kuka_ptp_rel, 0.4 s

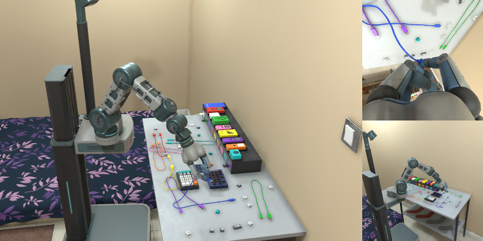R joints 87 -56 24 108 -1 16 -1, 513 -426 176, 47 -26 -85, 74 -41 53, 0, tips 0 21 128, 9 0 153, 0 -19 96, -9 0 153. Torso joints 586. Base. Camera 322 -1707 1115, 6 89 -46, 100 -6 2

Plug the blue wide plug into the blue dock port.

PTP_REL {A1 -2.41, A2 4.67, A3 -4.41, A4 -3.64, A5 9.87, A6 8.96, A7 10.11}
